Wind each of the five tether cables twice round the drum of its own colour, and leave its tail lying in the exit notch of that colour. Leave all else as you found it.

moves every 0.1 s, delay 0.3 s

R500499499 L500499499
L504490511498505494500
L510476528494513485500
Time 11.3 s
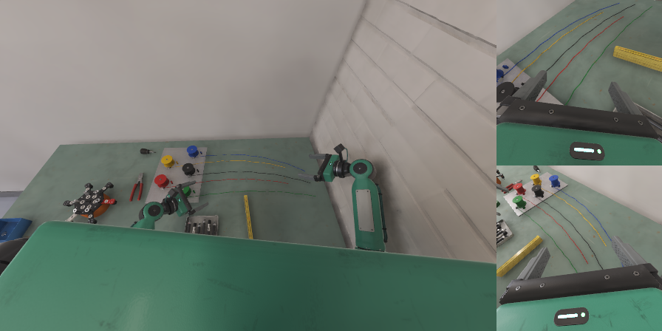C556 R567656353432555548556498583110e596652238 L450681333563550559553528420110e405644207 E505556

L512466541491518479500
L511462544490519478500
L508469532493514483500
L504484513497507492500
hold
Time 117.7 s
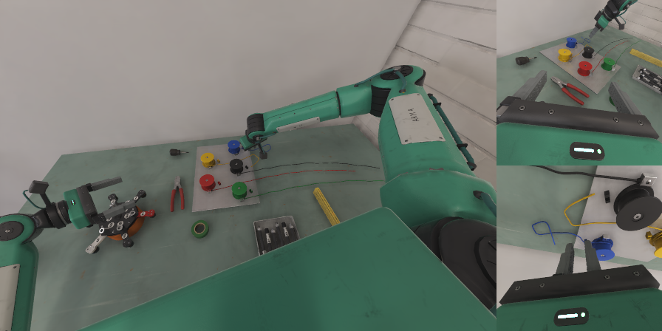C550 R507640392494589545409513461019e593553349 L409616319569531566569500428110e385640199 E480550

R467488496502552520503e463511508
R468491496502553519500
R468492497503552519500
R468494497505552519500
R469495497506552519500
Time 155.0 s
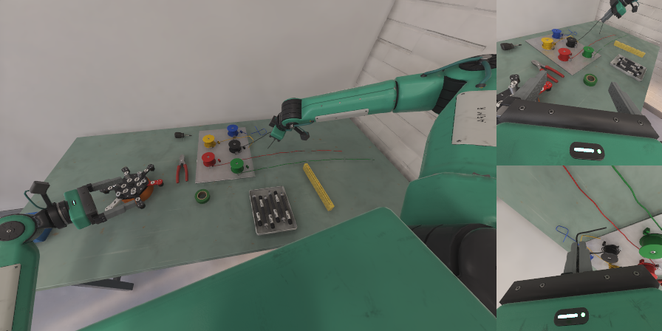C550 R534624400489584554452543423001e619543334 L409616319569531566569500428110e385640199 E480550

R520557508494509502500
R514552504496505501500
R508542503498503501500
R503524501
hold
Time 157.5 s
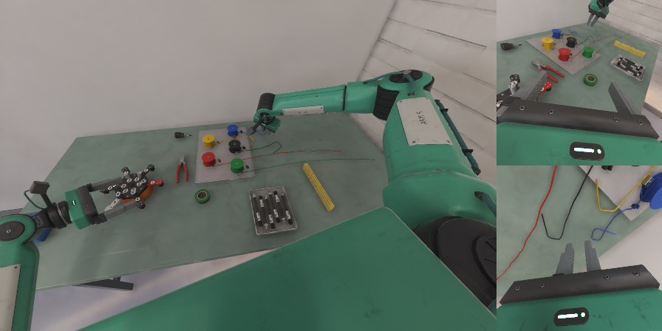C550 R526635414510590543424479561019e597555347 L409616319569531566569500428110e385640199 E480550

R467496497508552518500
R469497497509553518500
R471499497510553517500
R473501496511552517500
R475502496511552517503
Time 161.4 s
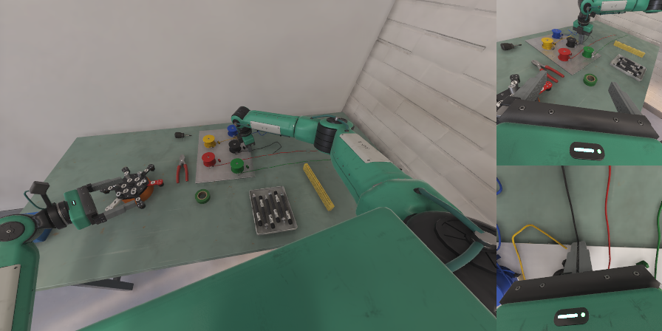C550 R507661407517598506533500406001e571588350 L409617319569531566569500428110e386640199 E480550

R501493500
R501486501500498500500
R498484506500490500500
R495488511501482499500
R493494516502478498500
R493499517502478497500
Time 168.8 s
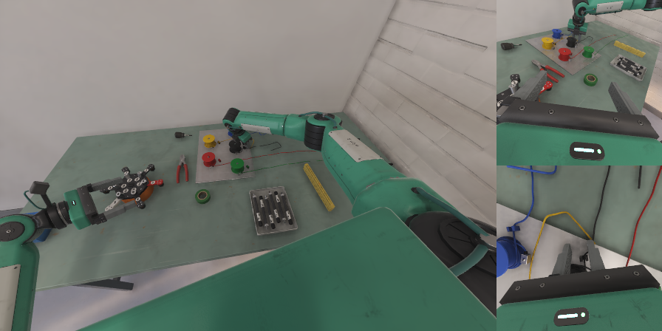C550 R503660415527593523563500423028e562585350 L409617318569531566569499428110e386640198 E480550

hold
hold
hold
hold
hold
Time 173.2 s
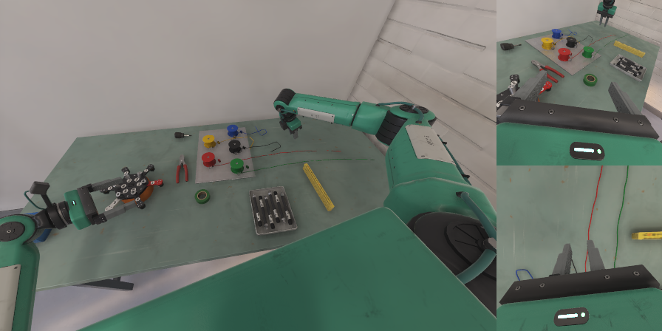C550 R565638410539591515535500406027e611572339 L409617319569531566569500428110e385640199 E480550

R556509497500520494500
R547510496500523494500
R527507497500515496500
R509501498501505498500
hold
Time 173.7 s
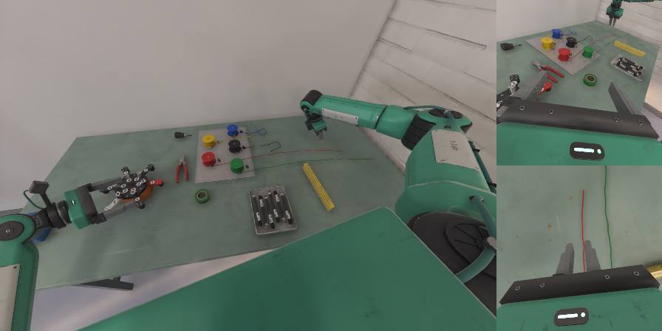C550 R597640409548588503508500400019e623571332 L409616319569531566569500428110e385640199 E480550

hold
hold
hold
R499499500
hold
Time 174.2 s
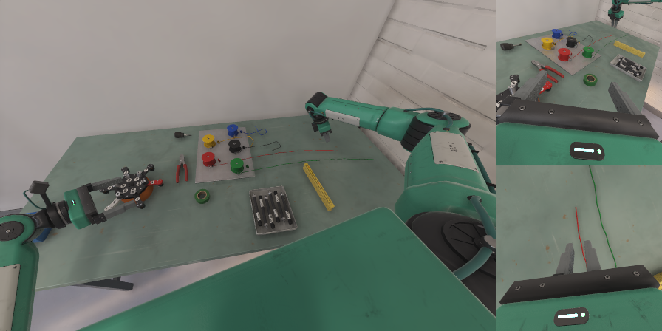C550 R605642408551586497494500400019e623572331 L409616319569531566569500428110e385639199 E480550

hold
hold
R515507498500500507500
R529517498500500514500
R530525497501500521500
R520528498502500524500
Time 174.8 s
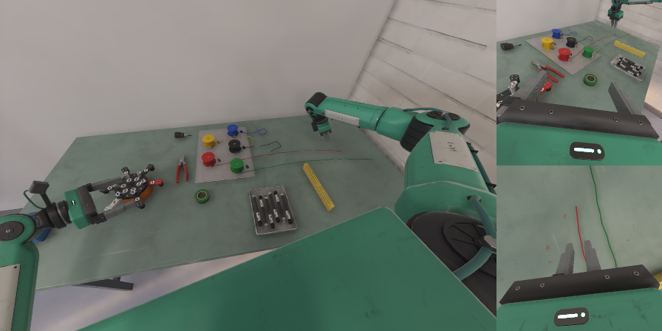C550 R605643408550586498495500400019e623572332 L409616319569531566569500428110e385640199 E480550

R512529499501500516500
R506528499501500506500
R500523499
R500515499e495503504
R500507499
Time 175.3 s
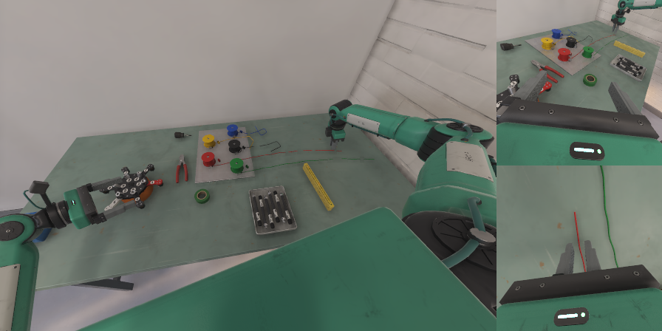C550 R616657408521598498494500400019e631575323 L409616319569531566569500428110e385640199 E480550

R501504499500500500480
hold
R501504499
hold
hold
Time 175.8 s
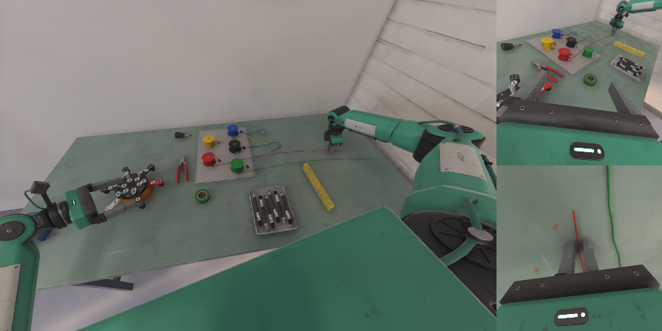C550 R617662408521598499494500400004e630577325 L409616319569531566569500428110e385640199 E480550

hold
R494485498500499499500
R487464498500497498500
R479445498501494497500
R472438496502490495500
R466438496504486493500
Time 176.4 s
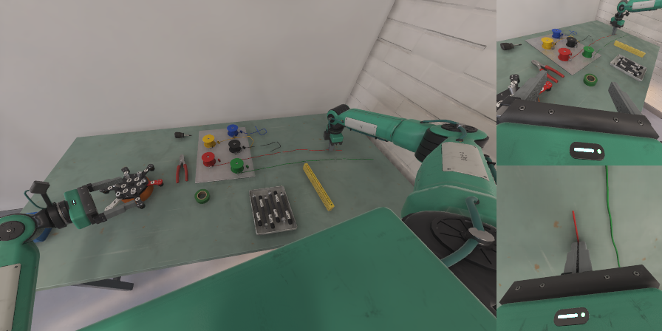C550 R614656407522598500496500400001e631574323 L409616319569531566569500428110e385640199 E480550

R463440497505483493500
R461442497507480493500
R460443497510478494500e500486501
R458442497512477496500e501486500
R458442498513477499500e502486499
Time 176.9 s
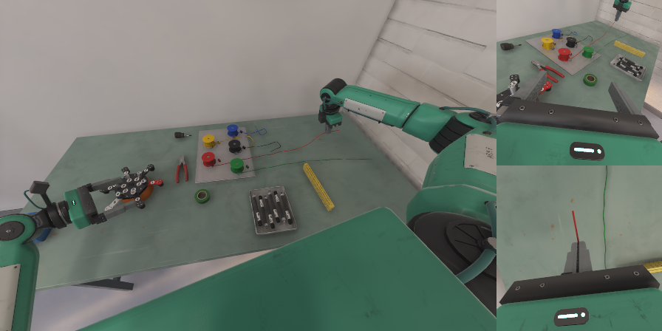C550 R598627406530595512520507402001e633567322 L409616319569531566569500428110e385640199 E480550

R458442498513477502500e504488497
R459441498513478505500
R459440497511481508500
R460440497508484509500
R460440496505488508500
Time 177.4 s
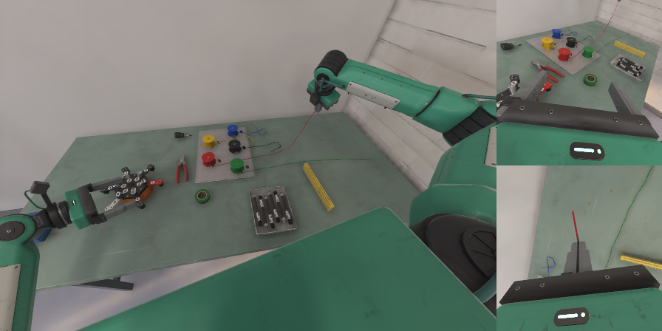C550 R576596406520587545558526423001e635560321 L409616319569531566569500428110e385640199 E480550

R461440495503493507500e481483518
R463440493501496505500e476479521
R464440492500498504500e471477523
R464441491499499504500e467474523
R463441491499499504500
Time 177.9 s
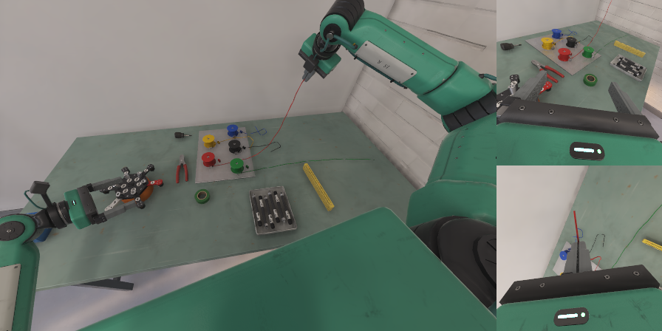C550 R555564404497582557569543442001e631553325 L409616319569531566569500428110e385640199 E480550

R460442492499499505500
R457445495500498505500
R452450500501496504500
R448455505502492501500
R443463513505482494500
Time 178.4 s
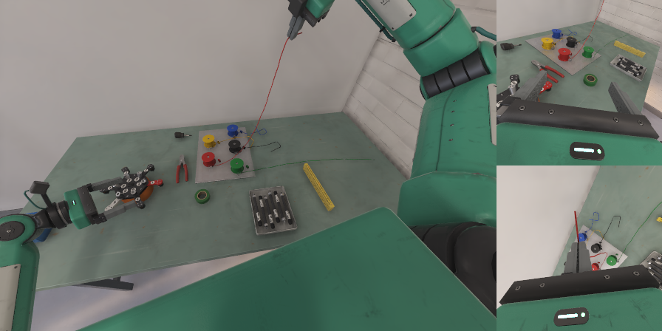C550 R534533401489582555566548443001e614539337 L409616319569531566569500428110e385640199 E480550

R440471519508472488500
R439480525510468485500
R443486527511469485500
R465493518508480490500
R489498506504492496500
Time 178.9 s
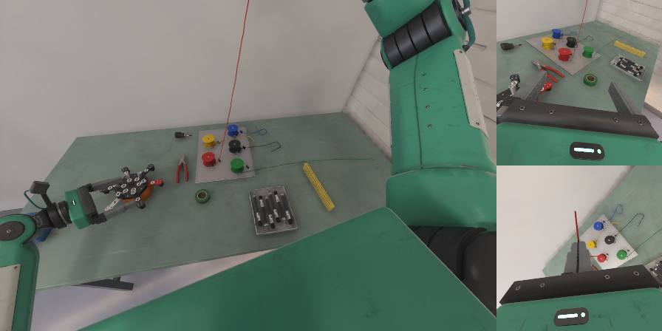C550 R504513407479580556585543470001e587525345 L409616319569531566569500428110e385640199 E480550

R503499500
hold
R502500500501500501500
hold
hold
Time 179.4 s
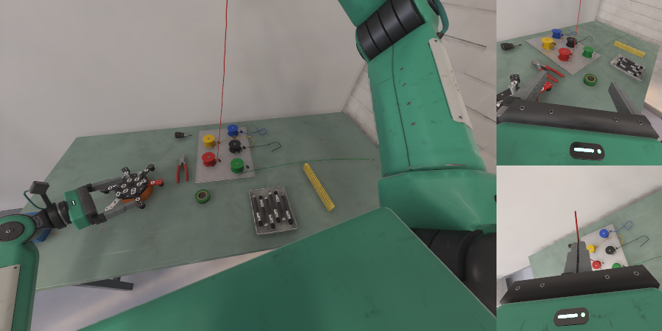C550 R492510414475578557594533496001e572521346 L409616318569531566569500428110e385640199 E480550

hold
R502499498
hold
hold
R501499499
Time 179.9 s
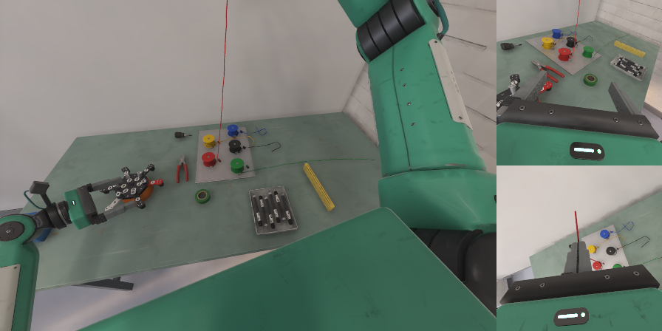C550 R492510414474578557594534496001e573521346 L409616319569531566569500428110e386640199 E480550

hold
R488501506503491495500
R464504518510475485500
R444508523515464478500
R438511518517460476500
R440513507517460476500
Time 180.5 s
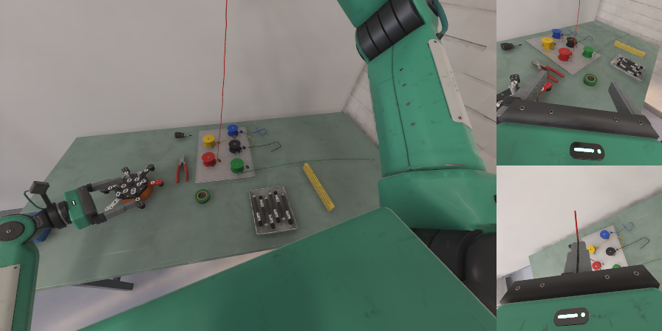C550 R490511415474578557595531501001e571521346 L409616319569531566569500428110e385640199 E480550

R445515496517460476500
R448520487518460476500
R450526481518460476500
R454531476518460477500
R459533472519460477500
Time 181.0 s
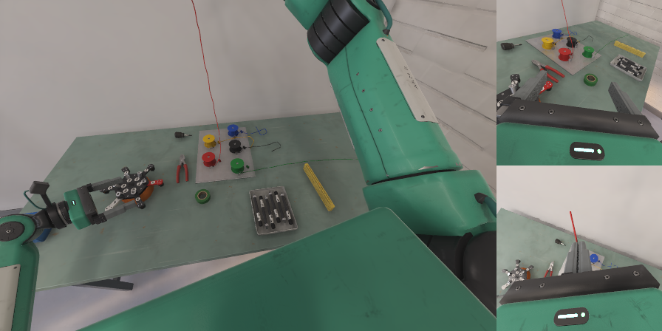C550 R459517422466575557572482567001e547521345 L409617318569531566569499428110e386640198 E480550

R464536467519461477500
R468539462518462478500
R473541457517463478500
R478541453517463479500
R486539448517462479500
